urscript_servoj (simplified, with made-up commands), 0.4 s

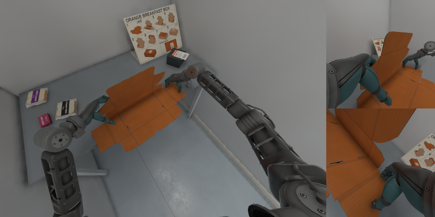R joints 42 40 -34 76 66 -62 -24, 655 -299 817, 1 1 -100, 80 60 1, 78, tips 15 2 124, 21 94 125, 4 95 126, -12 95 122. L joints 19 16 -11 115 49 -72 18, 548 78 963, 4 -63 -78, -93 26 -27, 96, tips 15 8 124, 21 -104 125, 4 -102 125, -13 -102 122. Torso joints 288. Base. Camera 221 -28 1436, 45 -20 -87, -41 -91 0
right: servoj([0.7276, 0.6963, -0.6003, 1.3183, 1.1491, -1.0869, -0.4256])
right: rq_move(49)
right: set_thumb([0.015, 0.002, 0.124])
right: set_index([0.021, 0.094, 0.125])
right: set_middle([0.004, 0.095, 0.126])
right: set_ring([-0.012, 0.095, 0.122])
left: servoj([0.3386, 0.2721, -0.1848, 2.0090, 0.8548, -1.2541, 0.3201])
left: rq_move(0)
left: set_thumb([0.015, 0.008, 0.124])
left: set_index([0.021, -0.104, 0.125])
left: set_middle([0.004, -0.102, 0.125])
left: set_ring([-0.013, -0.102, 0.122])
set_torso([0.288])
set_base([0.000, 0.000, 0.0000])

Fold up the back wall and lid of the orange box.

right: servoj([0.7097, 0.6960, -0.6071, 1.3208, 1.1388, -1.0784, -0.4134])
right: rq_move(58)
right: set_thumb([0.017, 0.005, 0.125])
right: set_index([0.021, 0.095, 0.125])
right: set_middle([0.003, 0.095, 0.126])
left: servoj([0.2961, 0.3399, -0.2259, 2.1118, 0.8823, -1.3162, 0.2632])
left: set_index([0.021, -0.108, 0.123])
left: set_ring([-0.012, -0.102, 0.122])
set_base([0.000, 0.000, -0.0002])
